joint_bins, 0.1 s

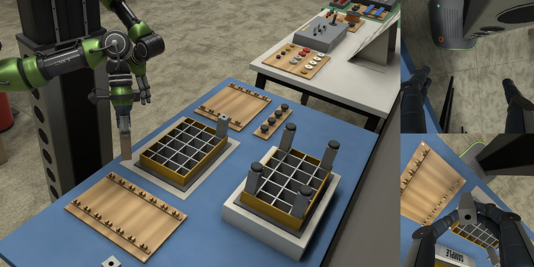R joints -57 -23 131 -34 -104 -98, 243 -48 188, -9 10 -99, -83 55 13, 24, tips 0 -20 145, 12 21 146, -12 20 147. L joints 3 -62 122 -4 -106 -5, -49 223 78, -10 0 -99, -99 5 10, 126, tips 0 75 145, 12 -74 147, -12 -74 147. Torso joints 788. Base. Camera 931 -564 822, -50 63 -60, 73 68 9

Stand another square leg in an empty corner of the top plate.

121 136 122 130 132 123 17 128 128 128 128 128 128 128 128 128 128 128 128 128 128 128 255 128 128 128 128 128 128 128 128 128 128 128 128 128
